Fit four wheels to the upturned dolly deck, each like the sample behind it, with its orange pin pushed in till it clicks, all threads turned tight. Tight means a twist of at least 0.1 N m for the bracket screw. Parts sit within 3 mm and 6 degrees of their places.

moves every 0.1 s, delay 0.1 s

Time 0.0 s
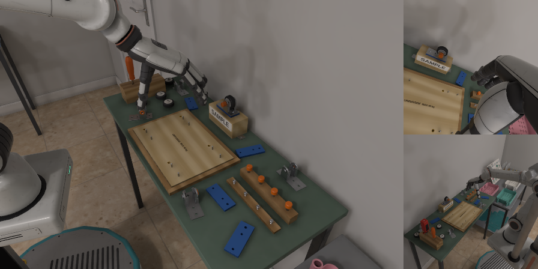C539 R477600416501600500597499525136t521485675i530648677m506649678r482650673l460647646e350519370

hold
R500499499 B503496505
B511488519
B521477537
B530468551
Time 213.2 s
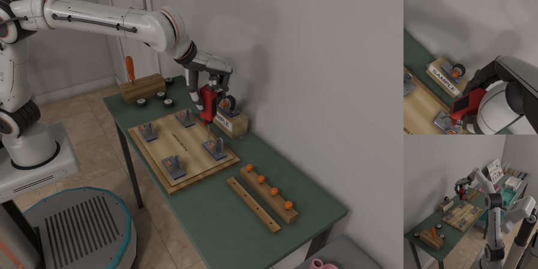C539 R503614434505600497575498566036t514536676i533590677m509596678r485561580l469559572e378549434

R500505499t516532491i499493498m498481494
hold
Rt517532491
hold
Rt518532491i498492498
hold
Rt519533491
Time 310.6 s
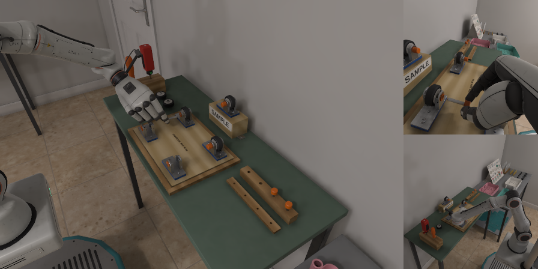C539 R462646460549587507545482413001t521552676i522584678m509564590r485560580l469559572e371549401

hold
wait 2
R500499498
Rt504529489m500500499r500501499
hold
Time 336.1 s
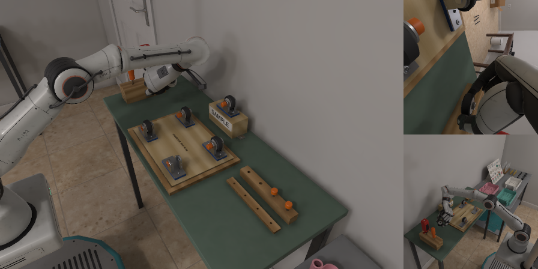C539 R454640501481569570411518458026t522534676i522598678m509564589r486561579l469559572e412580410

R502484456493485485500
R501486457493485485500
R501487457492485484500
R502489458492485484500
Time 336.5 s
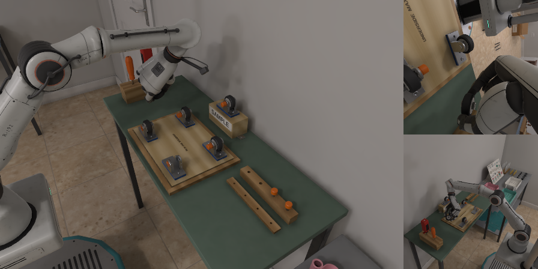C539 R456634482484577562428534440026t522534676i522598678m509564589r486561579l469559572e404566403

R501490458492484484500
R501491456492484484500
R500491457492485484500
R501492457492485484500
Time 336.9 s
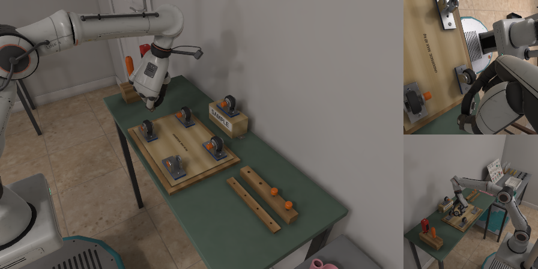C539 R458630463492585552454543423026t522534676i522598678m509564589r486561579l469559572e392554395

R501493457493485483500
R501493456493485483500
R501492455493485484500
R501492455492485484500
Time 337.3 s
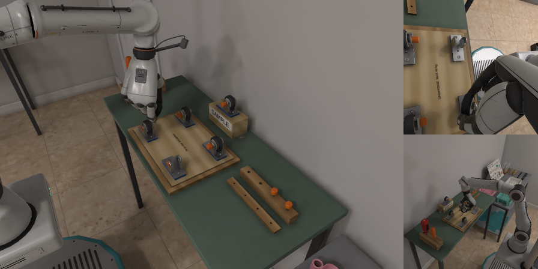C539 R460627444503589545484545412026t522534676i522598678m509564589r486561579l469559572e376544383

R501492454493486484500
R501492454493486484500
R501493453493486484500
R501494453494487485500
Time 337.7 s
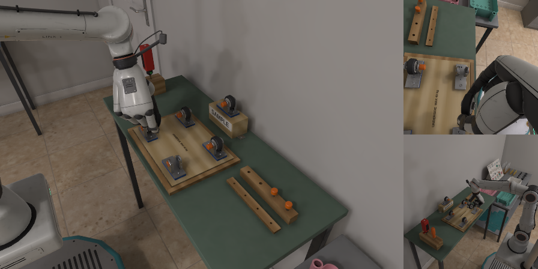C539 R462624424516590540514538408026t522534676i522598678m509564589r486561579l469559572e359540370

R502499452494488486500
R502506456495489487500
R501516464495491488500
R500523476496493490500
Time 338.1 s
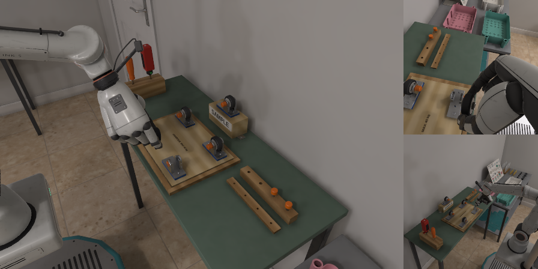C539 R464624404527588538539526412026t522534676i522598678m509564589r486561579l469559572e340540359

R500525488497495493500
R499521495498498496500
R499513498499499498500
hold
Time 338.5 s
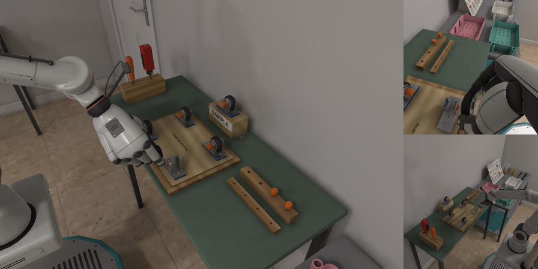C539 R465634397533586538549519415026t521534676i522598678m509564589r486561579l469559572e335541357

hold
hold
hold
hold
R501500500
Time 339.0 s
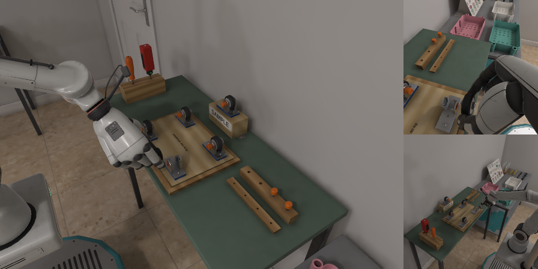C539 R464635397533586538549518415026t521534676i522598678m509564589r486561579l469559572e335541357

hold
hold
hold
R505499503
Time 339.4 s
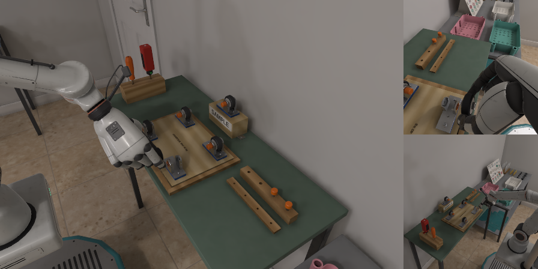C539 R465635397533586538549518415026t521534676i522598678m509564589r486561579l469559572e335541357

R510499506500501500500
R515500508
R517501509
R517502509
